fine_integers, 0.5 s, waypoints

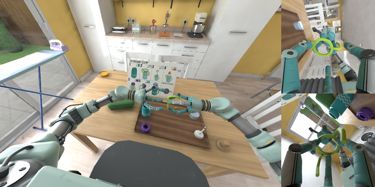R 481 -79 207, 0 99 -12, -99 -1 -13, 54, tips 0 -34 147, 30 18 147, -30 19 147. L 478 -22 223, -1 -100 0, 37 -1 93, 94, tips 0 55 146, 47 -27 147, -47 -27 147. Base. Camera 107 16 608, 71 15 -69, 21 -98 0
48076,-7940,20707,-13613,11938,10526,5400,0,-3443,14676,3018,1823,14689,-3004,1855,14683,47842,-2164,22310,15564,2939,-3070,9368,0,5509,14630,4735,-2739,14675,-4733,-2747,14674,0,0,0

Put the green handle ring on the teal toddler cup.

48011,-8137,22122,-12637,11092,11093,3934,0,-1942,14243,1323,748,14070,-1341,765,14075,48072,-3228,22286,15563,2973,-3034,9370,0,5461,14604,4782,-2780,14623,-4783,-2782,14623,5,59,-2
